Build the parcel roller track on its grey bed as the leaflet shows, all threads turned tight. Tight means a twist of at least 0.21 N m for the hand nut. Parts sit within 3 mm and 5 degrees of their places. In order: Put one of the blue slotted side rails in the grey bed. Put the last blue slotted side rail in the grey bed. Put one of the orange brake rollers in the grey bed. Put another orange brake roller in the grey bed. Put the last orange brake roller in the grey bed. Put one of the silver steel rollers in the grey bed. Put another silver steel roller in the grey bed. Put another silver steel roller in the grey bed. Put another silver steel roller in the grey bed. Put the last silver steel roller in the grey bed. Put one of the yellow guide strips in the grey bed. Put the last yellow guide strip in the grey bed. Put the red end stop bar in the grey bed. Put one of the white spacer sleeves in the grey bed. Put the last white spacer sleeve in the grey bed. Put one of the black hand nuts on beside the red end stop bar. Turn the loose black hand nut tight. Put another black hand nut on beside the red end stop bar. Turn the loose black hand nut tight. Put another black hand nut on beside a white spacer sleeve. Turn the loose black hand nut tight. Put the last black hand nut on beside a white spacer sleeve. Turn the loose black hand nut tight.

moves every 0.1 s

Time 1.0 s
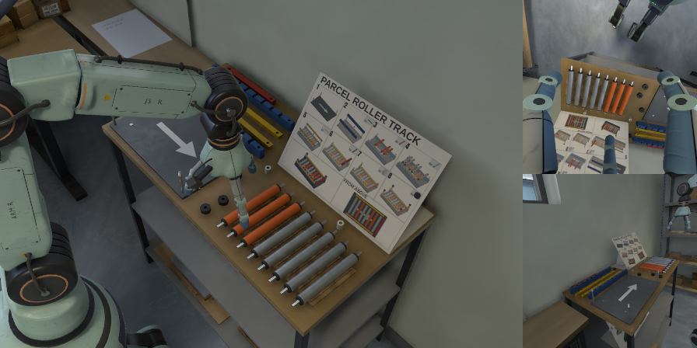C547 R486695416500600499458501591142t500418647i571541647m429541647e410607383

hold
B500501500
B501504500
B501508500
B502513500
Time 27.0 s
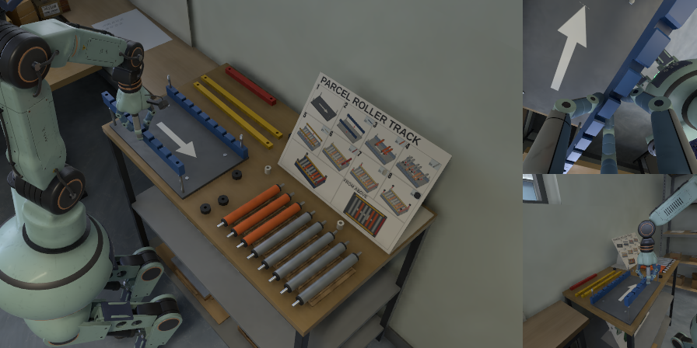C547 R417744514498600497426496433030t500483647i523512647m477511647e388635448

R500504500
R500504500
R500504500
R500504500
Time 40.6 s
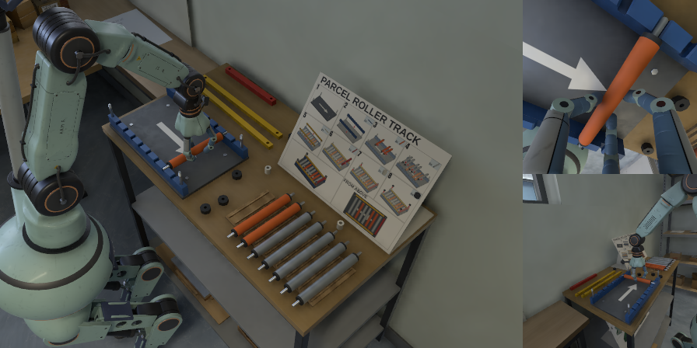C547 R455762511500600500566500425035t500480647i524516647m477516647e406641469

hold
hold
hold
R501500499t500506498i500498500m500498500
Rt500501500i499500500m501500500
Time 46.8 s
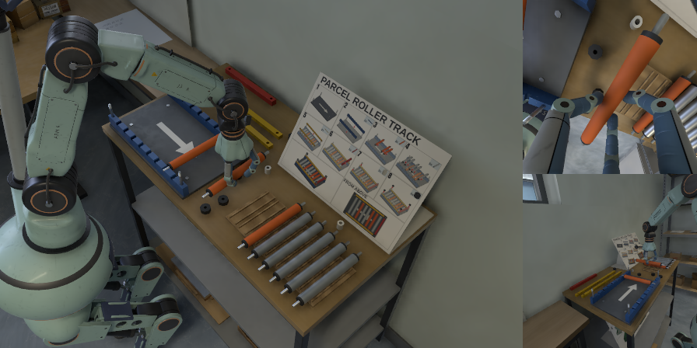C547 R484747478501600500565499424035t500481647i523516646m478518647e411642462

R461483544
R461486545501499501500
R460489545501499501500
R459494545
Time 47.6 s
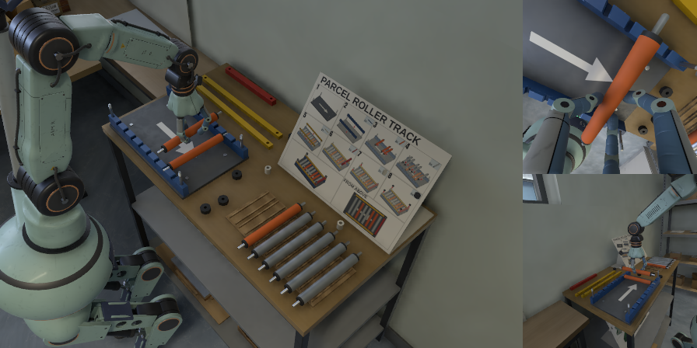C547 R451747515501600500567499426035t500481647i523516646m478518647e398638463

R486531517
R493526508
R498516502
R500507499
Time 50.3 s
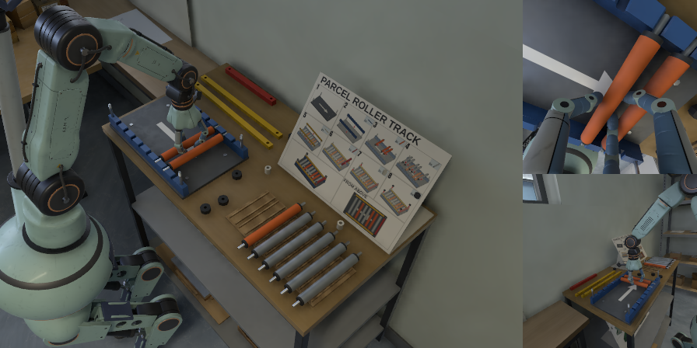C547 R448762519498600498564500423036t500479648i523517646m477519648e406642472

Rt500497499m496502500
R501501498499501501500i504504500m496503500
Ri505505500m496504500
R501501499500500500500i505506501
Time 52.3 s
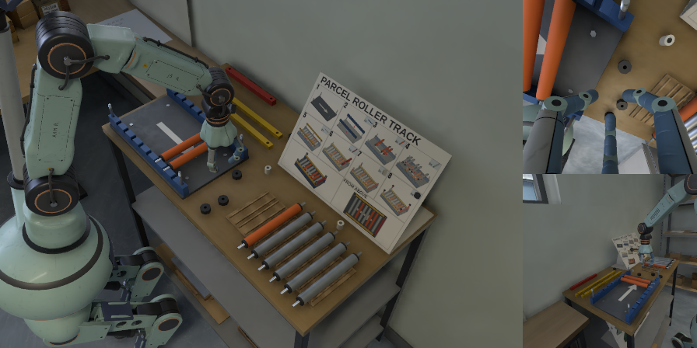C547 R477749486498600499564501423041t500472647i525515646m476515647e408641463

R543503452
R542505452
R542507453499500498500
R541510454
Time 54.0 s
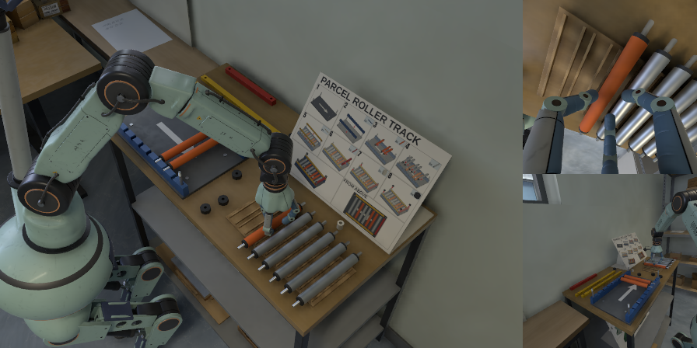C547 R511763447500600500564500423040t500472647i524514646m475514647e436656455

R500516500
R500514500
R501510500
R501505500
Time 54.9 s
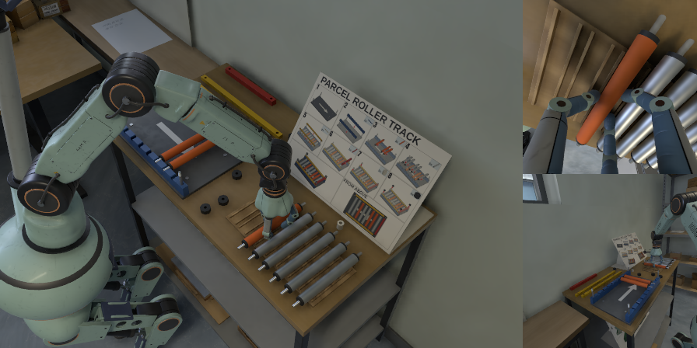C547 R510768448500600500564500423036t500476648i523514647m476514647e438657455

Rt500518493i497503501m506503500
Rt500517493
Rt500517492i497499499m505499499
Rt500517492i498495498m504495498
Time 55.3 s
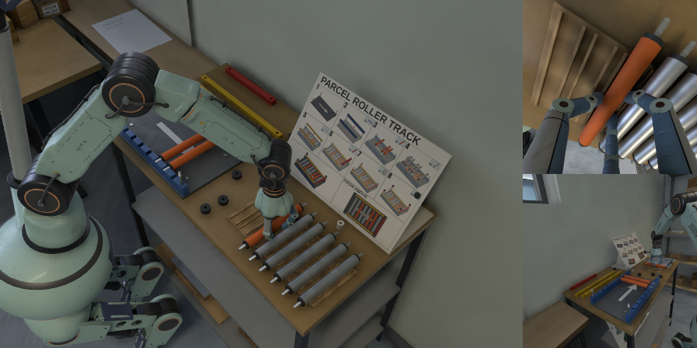C547 R510768448500600500564500423034t500482646i523517648m478517647e438657455

Ri498492497m503491497
hold
Ri500496500m499496500
Ri501493499m498493499
Ri501489499m498490499
R502501498i499488498
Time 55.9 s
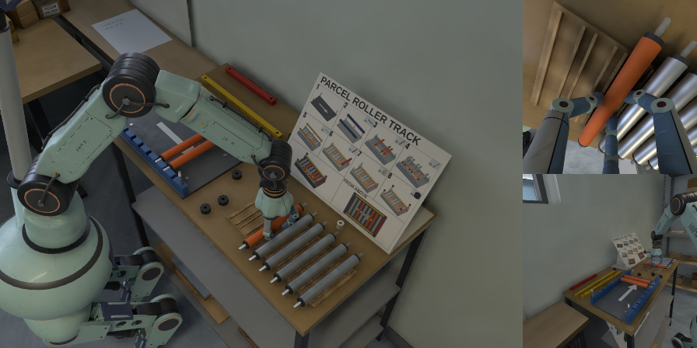C547 R510768448500600500564500423034t500481646i523517647m477517647e438658455

R501495498i498488498m500489498
R499487500i497487497m501488498
R493475509500499500500i495486497m503488498
R484466519
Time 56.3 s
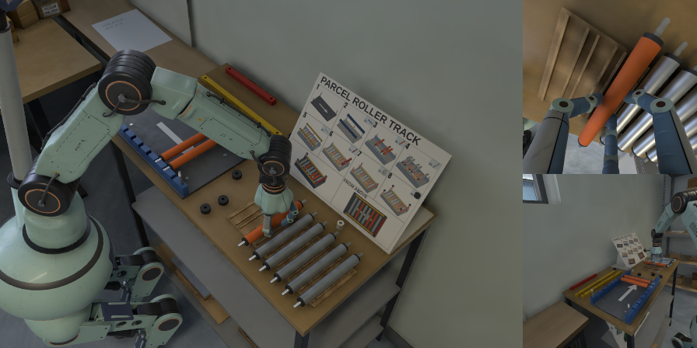C547 R509762449500600500564500424034t500481646i523516647m477516647e435655455

R473464531
R465467540
R461473545
R459479548
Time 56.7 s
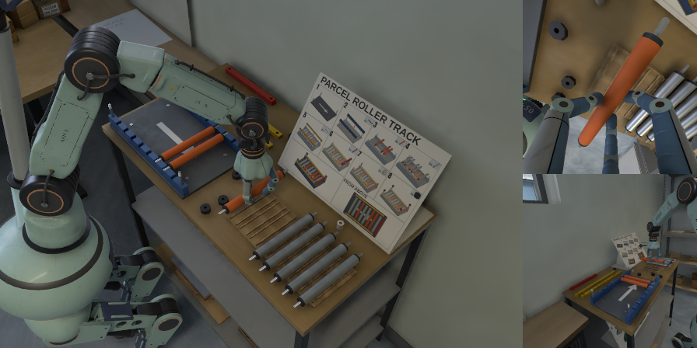C547 R495748465500600500565499424034t500481646i523516647m477516647e419645460

R457484549501499501500
R457487548
R456490549
R455492550
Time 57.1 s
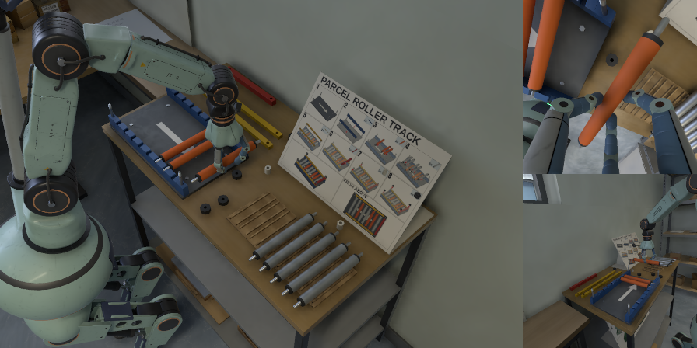C547 R477743486500600500565500424034t500481646i523516647m477516647e404639462

R455494551501499500500
R456497551
R456499551
R456501550
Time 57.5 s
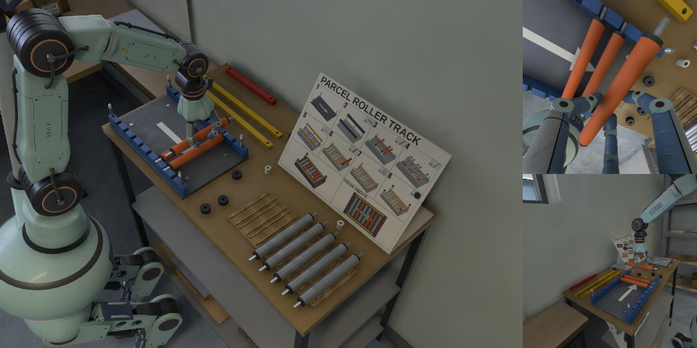C547 R458741508502600500566499425033t500481646i523516647m477516647e397637461

R455504550500499501500
R456507550
R456512551
R458517548
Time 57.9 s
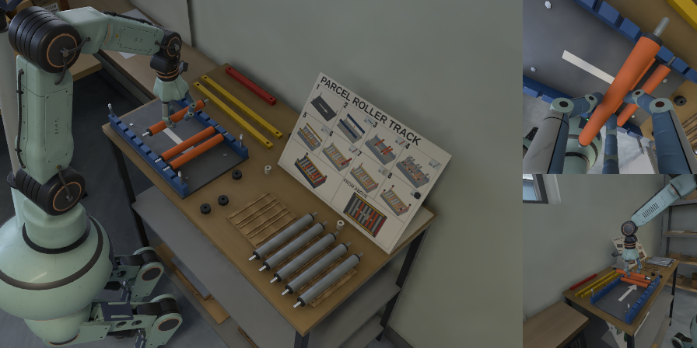C547 R439744529502600499567498425033t500481646i523516647m477516647e398638466

R465523539
R474527530
R486524517
R495518506501500501500
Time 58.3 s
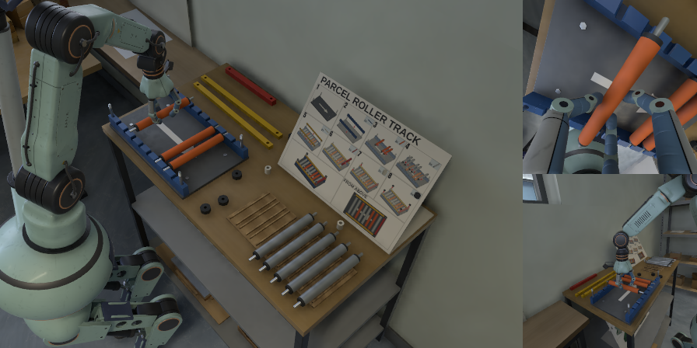C547 R428754543502600500567499425033t500481646i523516647m477516647e401641476

R499510501
hold
hold
hold
hold
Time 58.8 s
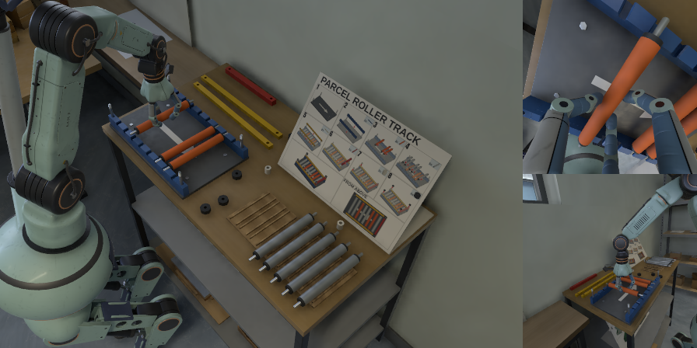C547 R427757543501600500567500425033t500481646i523516647m477516647e402642478

R500502500
R500506500
R500508500
R500509500
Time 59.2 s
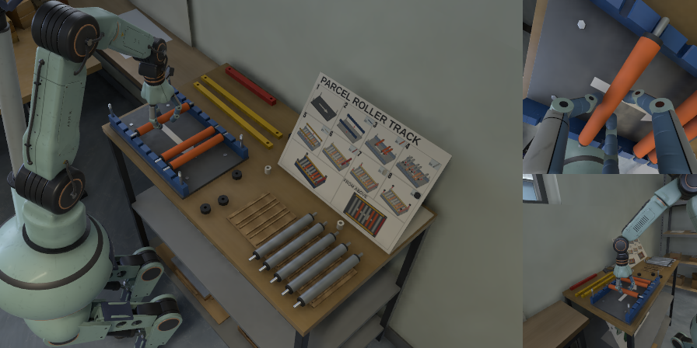C547 R427760543501600500567500426033t500481646i523516647m477516647e403643479

R500509500
R500507500
R500503500
R500501500
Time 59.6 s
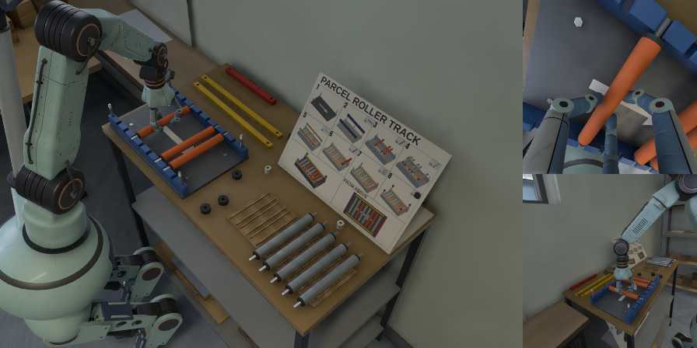C547 R427762543501600500567500425034t500481646i522516647m477516647e404643481

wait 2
Rt500509497i497494499m500499500
R501500499t500501500i499500500m500499500
R502500497t500498500i502501500m498501500
R503500497t500496500i504501500m496501500
R502500498t500497499i504502500m496502500
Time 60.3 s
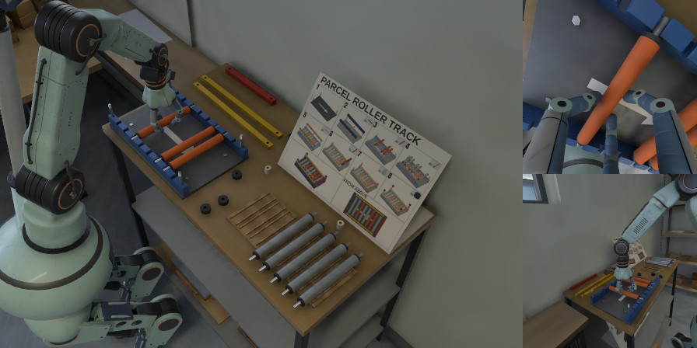C547 R428762542501600500567500426039t500476647i524517648m476517648e404643480

Ri501500500m499500500
hold
hold
R500494500
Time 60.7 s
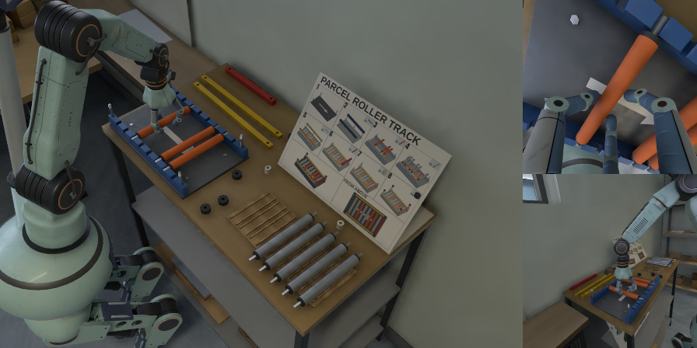C547 R428762542501600500567500426042t500475647i525517648m474517648e404643480

R501487498
R507479492
R515474484t500498500i500499500m501499500
R525476471t500497500i499498499m501498499
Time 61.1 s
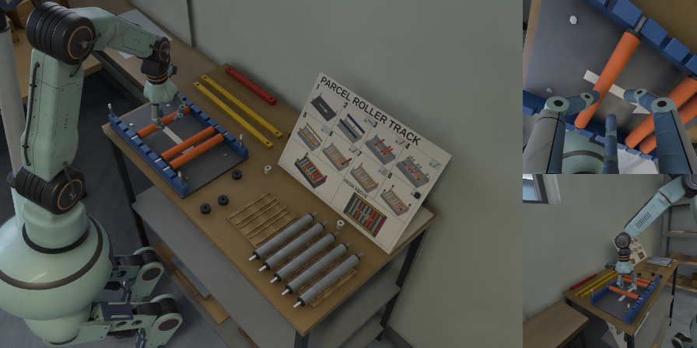C547 R432754538501600500567500426041t500475646i525517648m475517648e402641474

R534481461500501500500i499498499m501497499
R540486455i499498499
R541491454
R542494452i500499500
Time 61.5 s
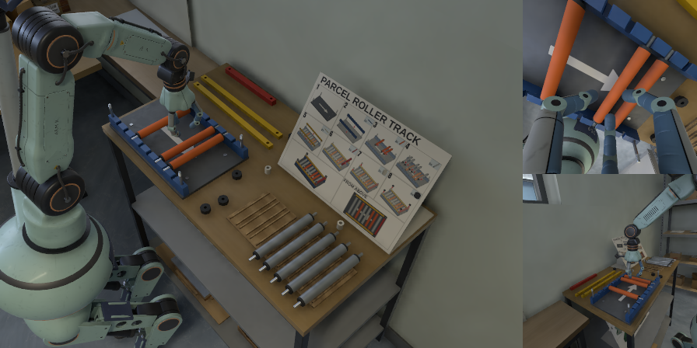C547 R448747520500600501566501425040t500472646i524515647m476515647e399638464

R542496451
R543499451
R543500452
R543501453499501499500
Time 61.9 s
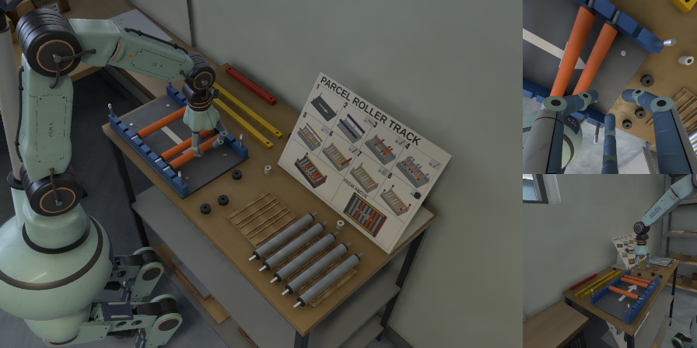C547 R466746499500600501566501425040t500472646i524514647m476514647e401638462

R543503452
R543504452
R543505452
R543506452
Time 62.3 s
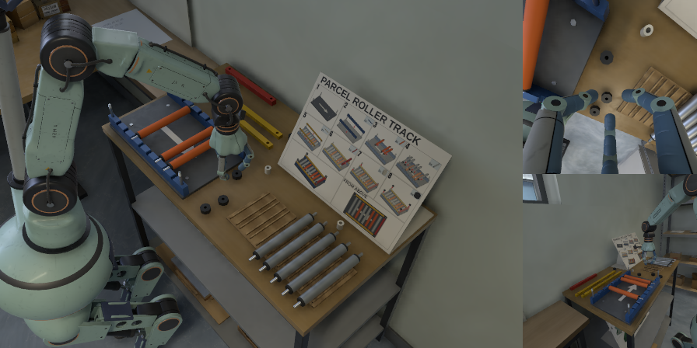C547 R484747478500600501565501424040t500472646i524514647m476514647e410641462

R543508451499501500500
R542509452
R542510452
R541512453
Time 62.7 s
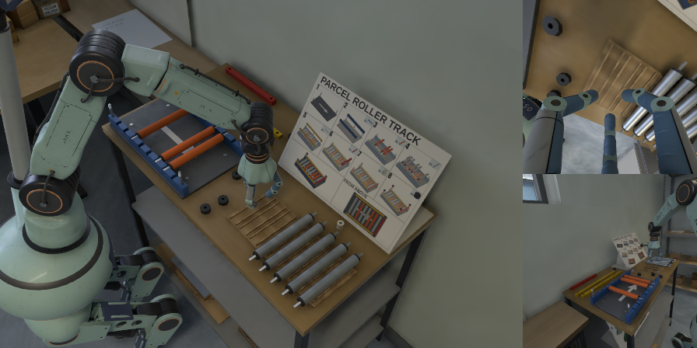C547 R502750457499600501565502424040t500472646i524514647m476514647e425648458

R539515455499500499500
R533517462
R526517471
R515516484
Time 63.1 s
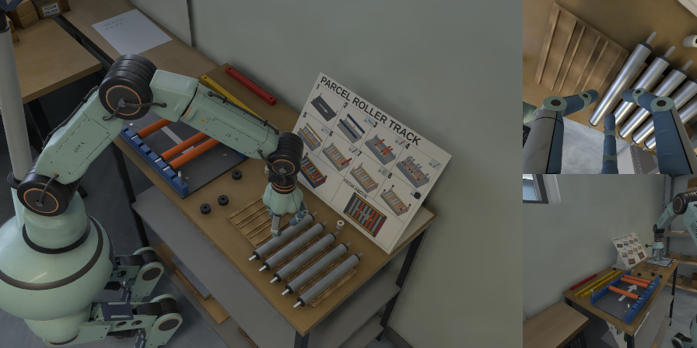C547 R516757440499600501565501424040t500472646i524514647m476514647e439658452

R506514494
R501508499
hold
R500500500
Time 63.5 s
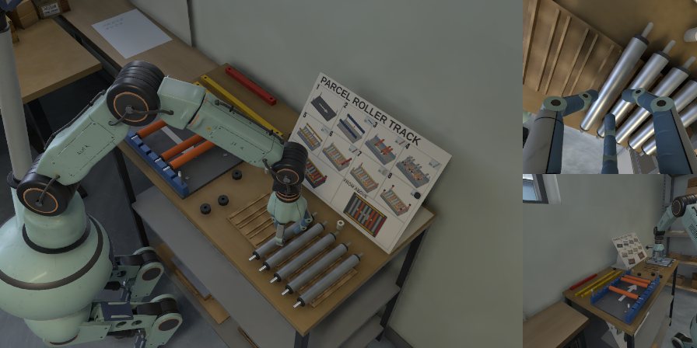C547 R518761439500600500565501424040t500472646i524514647m476514647e441660451

hold
hold
R500503499
R501508499
R501513499500501500500
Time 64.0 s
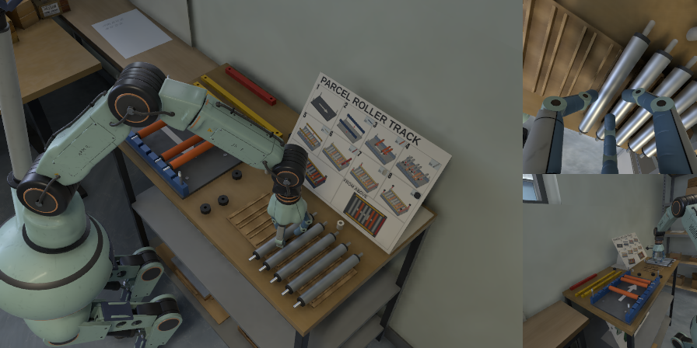C547 R518763438500600500565501424040t500472646i524514647m476514647e441660451

R500516500
R500514500
R500510500
hold
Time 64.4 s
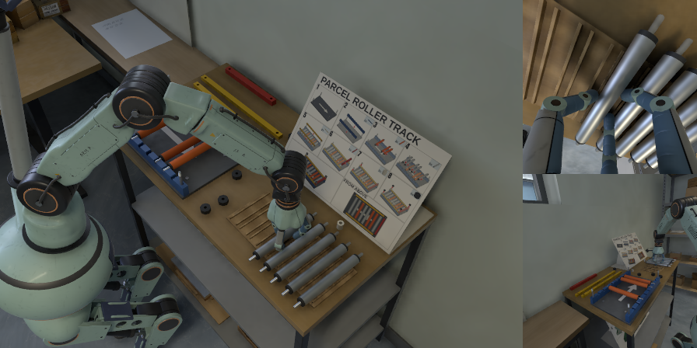C547 R518767439500600500564500423038t500472646i524512646m476512646e443662451

R500503499
hold
Ri500503500m499503501
Rt500509500i498501500m501502501
Rt500514499i497502500m502502501
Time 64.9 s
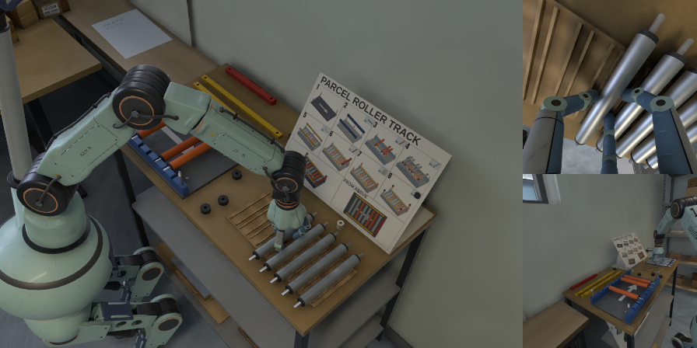C547 R518768439500600500564500423037t500473647i524512646m476512646e443662451

R501502499t500518496i496503501m503503502
Rt500520494m503503501
Rt500520493i497500501m503500500
Rt500517493i498495499m502496498
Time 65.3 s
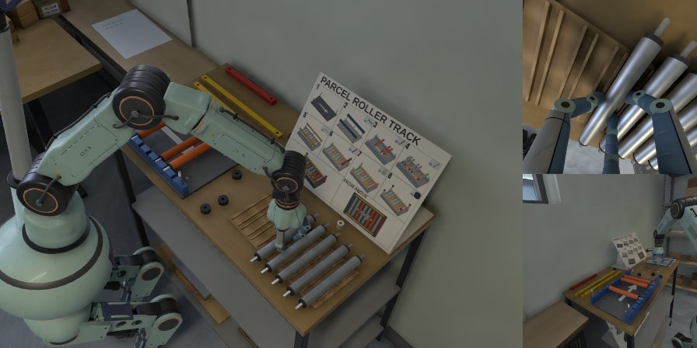C547 R518768439500600500564501423034t500482647i522518648m478518648e443662451

Ri499490498m501491497
Ri501485496m499487496
hold
Ri501495499m500495500
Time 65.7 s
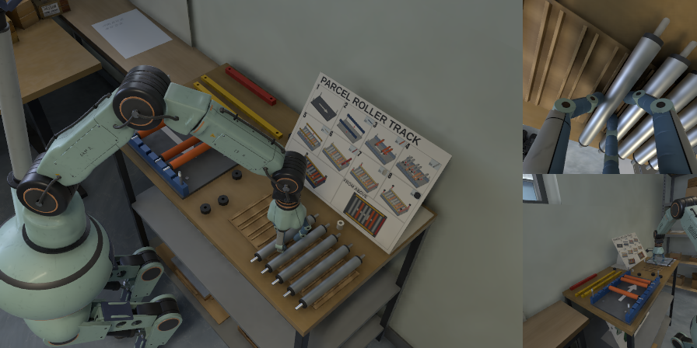C547 R518768439500600501564501423034t500482647i522517647m477517646e443662451

Ri502492499m500492500
Ri502488499m500488500
Ri502486498m501485499
Ri500485498m502484498
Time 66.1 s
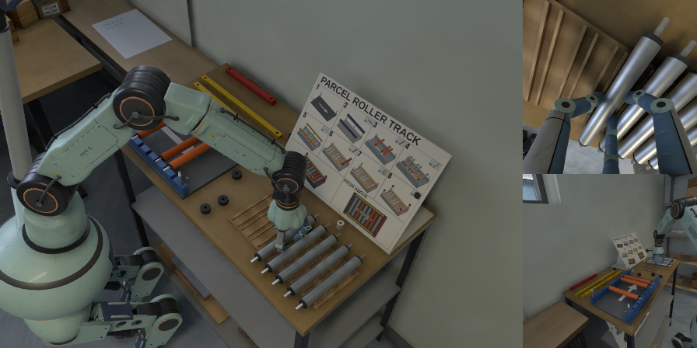C547 R518767438500600500564500423034t500481647i523517647m477517648e443662451

Ri499485497m503483496
R500502500i498484497m504483495
R499496501
R498489502
R492477509
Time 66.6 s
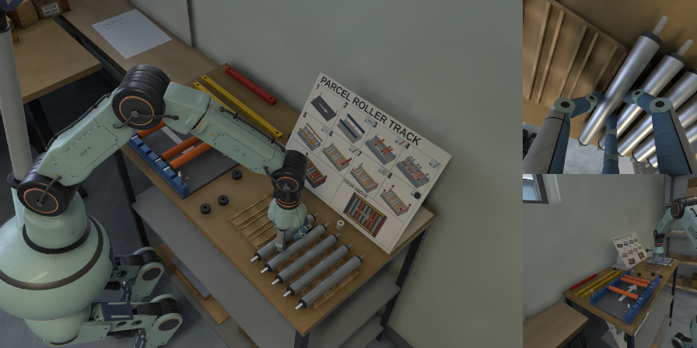C547 R518766439499600500564501423033t500480648i523515647m478515647e443661451

R484468518
R475466529500499500500
R467469539
R462474544
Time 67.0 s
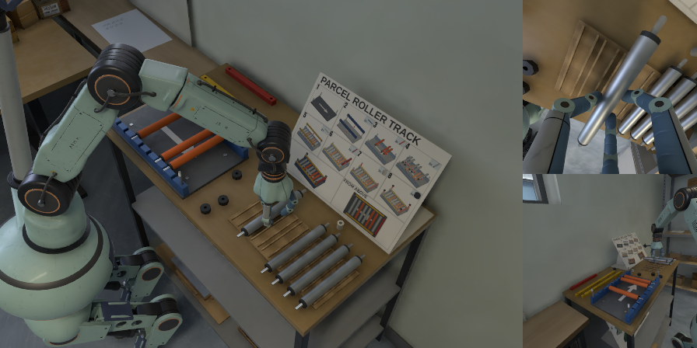C547 R508752450500600500565500424033t500479648i523514647m478514647e430651456

R460479546
R460484546
R460487547
R459489547
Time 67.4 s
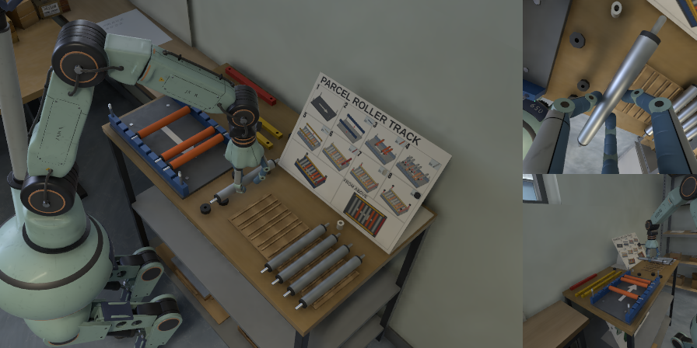C547 R490745471501600500565499424033t500479648i523514647m478514647e413642461

R458490548501499501500
R458492548
R458494548
R458496548
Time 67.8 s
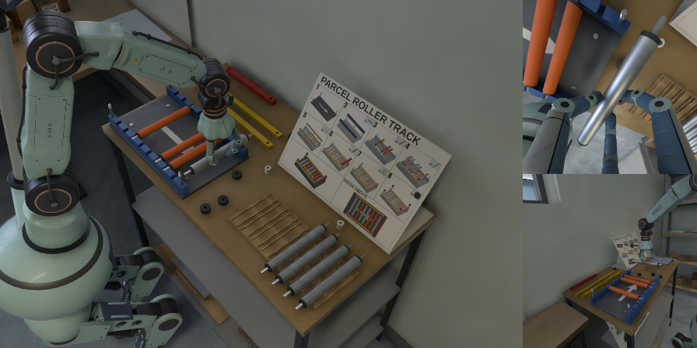C547 R472742491501600500565499424033t500479648i523514647m478514647e401638462

R457497548
R458498549
R458500549501499501500
R458502549
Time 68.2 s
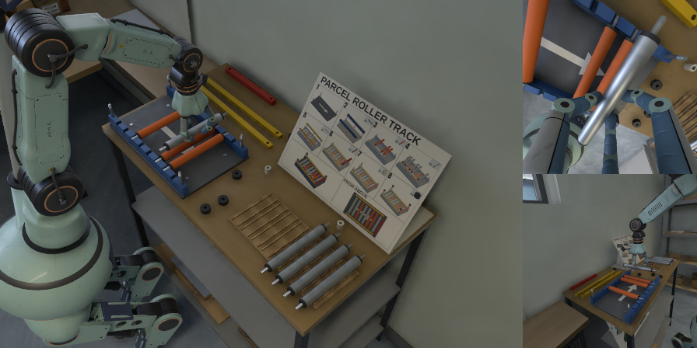C547 R454741512501600500566499425033t500479648i523514647m478514647e396637461

R458503549
R458505548
R459508548
R459512548
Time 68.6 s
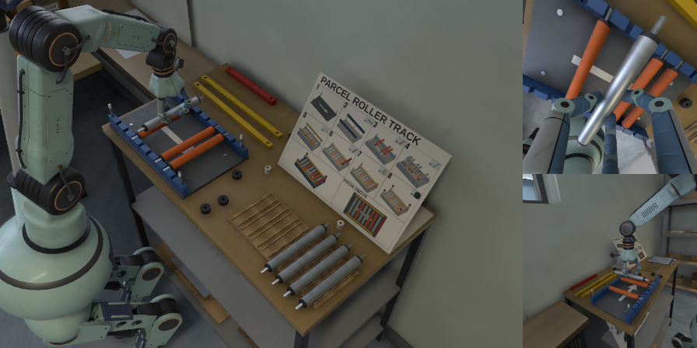C547 R436743533501600500566499425033t500479648i523514647m478514647e398638467

R461516546500499501500
R468522537
R476525528
R487522516
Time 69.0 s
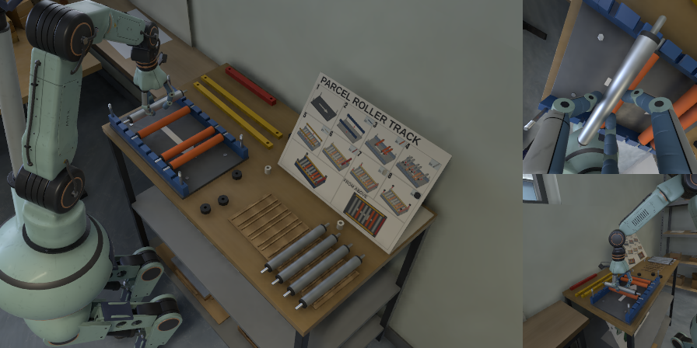C547 R422752549501600499567499426033t500479648i523514647m478514647e401642479

R496517506
R500508501
R500502500
hold
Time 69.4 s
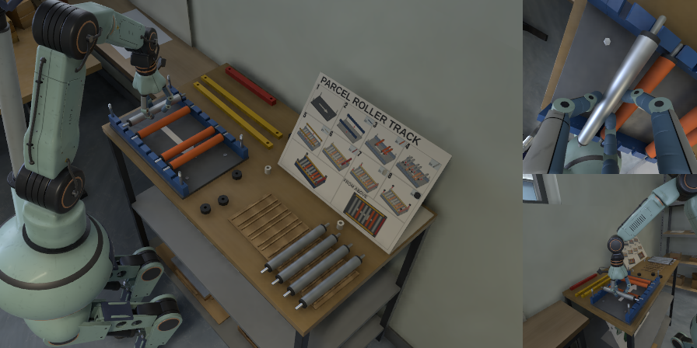C547 R421757551500600500567500426033t500479648i523514647m478514647e402644483

R500500500
hold
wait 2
R500502499501501499500
R500505498501502499500
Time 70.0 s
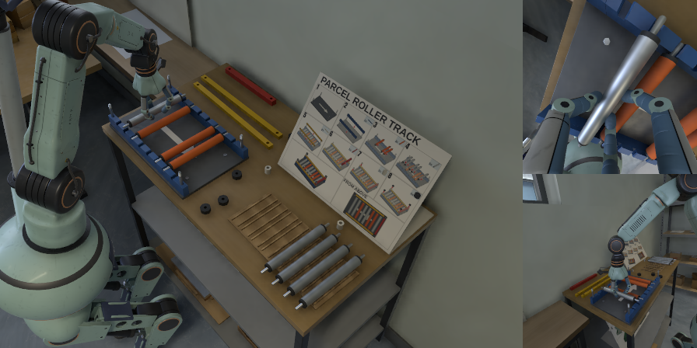C547 R421758550501600501566500425033t500479648i523514647m478514647e402644482

R500507498
R501509500
R501509500
R500507500
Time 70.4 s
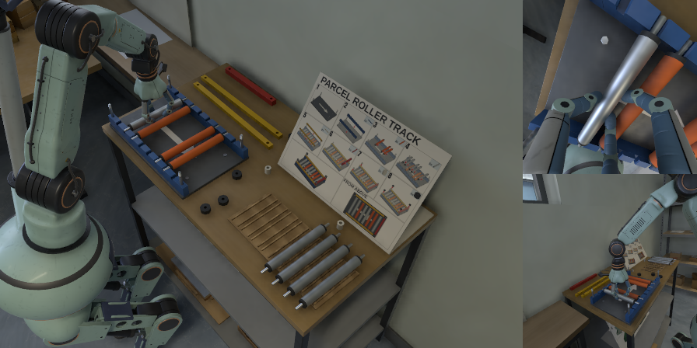C547 R421762550501600501565500424033t500479648i523514647m478514647e402644484

hold
R500501500
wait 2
Rt500510497i500500499m500499500
R501500499t500501500i500500501m500500501
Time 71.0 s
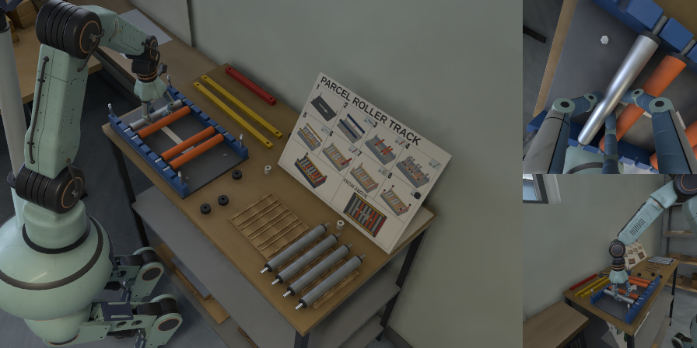C547 R421762550501600501566500424034t500479648i522515647m478516647e402645485

R501500498t500498500i502501500m498501500
R501500498t500495500i504500500m496501500
R501500498t500491498i506502499m494502499
Ri506502500m493502500
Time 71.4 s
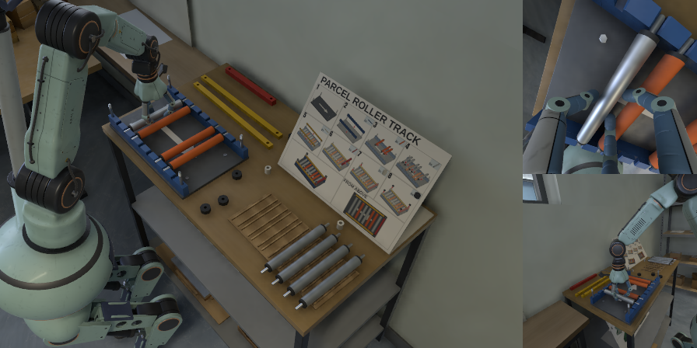C547 R421762550501600501566500424042t500471648i526514646m475515646e402644484

Rt500497499i505503500m493503500
R501501500t500501499
Rt500503499i503503500m496503500
R501499499
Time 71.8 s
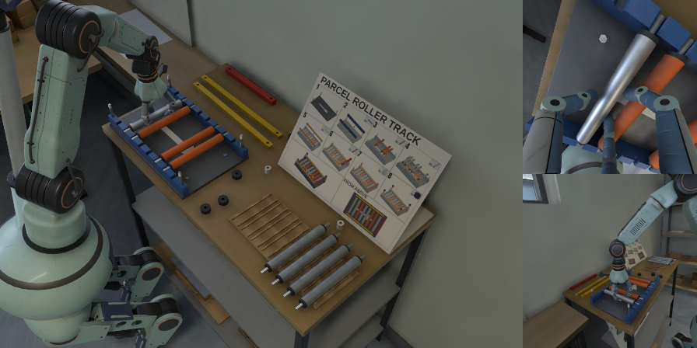C547 R421762550501600501566500424046t500471646i528515646m471515646e403644484

R501493498t500501500
R504485495m499503501
R512476487m500502501
R521471476i499501500m501502500
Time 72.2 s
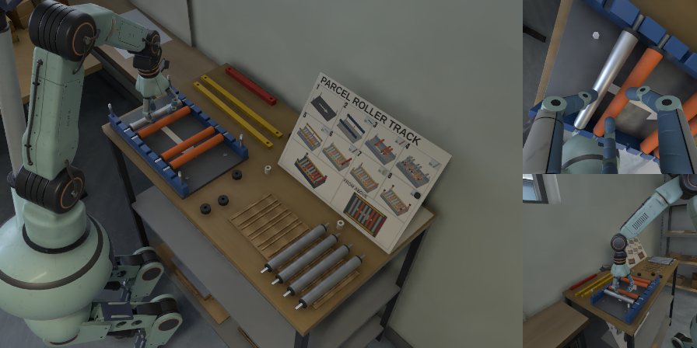C547 R425754546501600501566500424049t500472647i530517646m469518647e401642479

R531474464i495497500m503499500
R539479456m506496500
R542485453i496497500
R543490451
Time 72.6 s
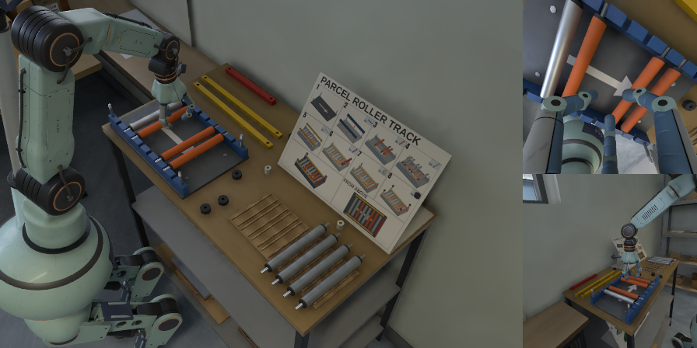C547 R441746526501600501565501424042t500472647i525514646m474515647e399638466

R544494450
R543497451
R543498451
R545499450
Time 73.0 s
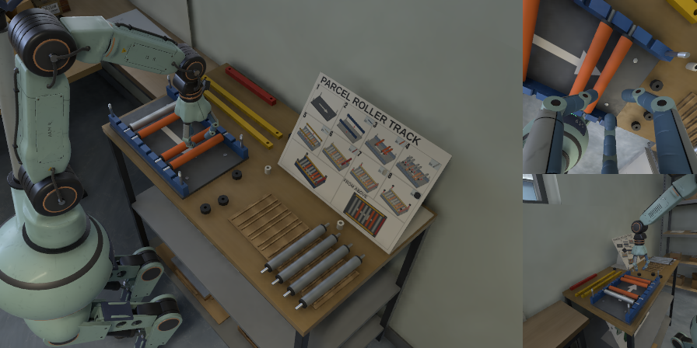C547 R460744505500600502565501424041t500472647i525514646m475514647e398637461

R545501449
R545503450
R545504450499501499500
R545505450
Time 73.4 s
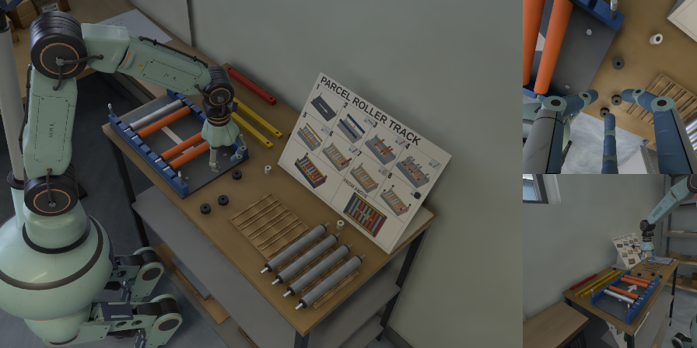C547 R479745483500600502565501424040t500472647i525514646m475514647e404639462

R545506449
R544507450
R545508450
R544509451
